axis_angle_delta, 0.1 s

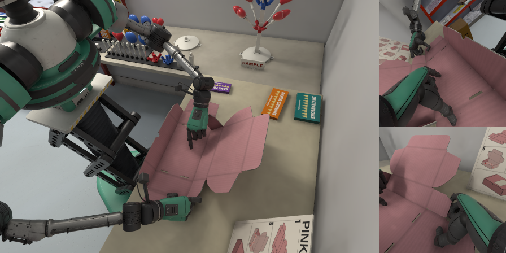R 475 -147 9, -8 58 -81, 98 21 6, 33, tips 15 13 109, 15 80 110, 6 43 74, -10 40 66, -21 39 59. L 418 100 12, 2 -2 -100, -3 100 -2, 75, tips 15 16 120, 15 -105 124, 6 -44 74, -10 -40 66, -22 -39 59. Base. Camera 670 -374 773, -30 53 -79, 92 37 -11

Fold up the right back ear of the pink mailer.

right position: -2.5 0.9 1.4; rotation: -0.73 -0.67 -0.14 3.6; gripper: 3.3; thumb: 0.0 0.0 0.0; index: 0.0 0.0 0.0; middle: 0.0 0.0 -0.1; ring: 0.0 0.0 -0.1; little: 0.1 0.0 -0.1
left position: -0.3 0.4 -1.3; rotation: 0.96 0.24 -0.14 2.7; gripper: 6.0; thumb: 0.0 0.0 0.1; index: 0.2 1.4 0.3; middle: 0.0 0.0 0.0; little: 0.0 0.0 0.0
base: 0.0 0.0 0.0
